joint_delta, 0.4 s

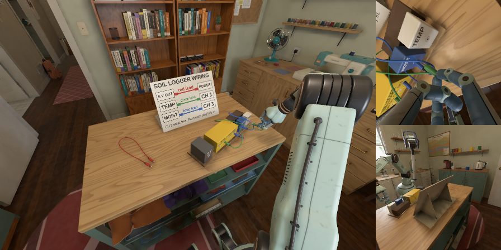R joints 63 36 79 40 62 82, 359 -480 889, 40 14 -90, -87 -25 -43, 12, tips 0 28 101, 7 1 144, -7 1 143. Torso joints 155. Base. Camera 54 167 1413, 65 -38 -66, -51 -86 0

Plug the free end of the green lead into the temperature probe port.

R492556445508469544497t500500501i489499494m511498494 B500500500
